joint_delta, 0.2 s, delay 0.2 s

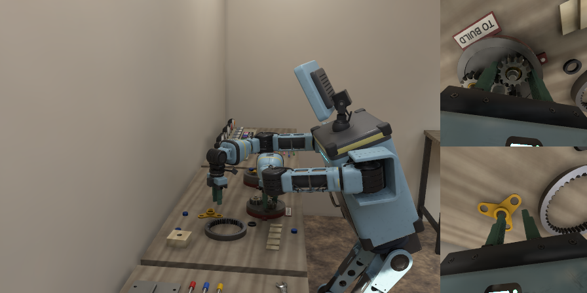R joints 107 21 -87 69 85 -89 18, 600 -132 81, 0 0 -100, -50 86 0, 32. L joints 104 -12 -92 85 -98 89 -128, 356 -156 59, -1 0 -100, 72 70 -1, 58. Torso joints 441. Base. Camera 536 1719 831, 3 -97 -26, -100 -2 -1

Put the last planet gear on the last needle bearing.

L498500497499498498499490 B500500500
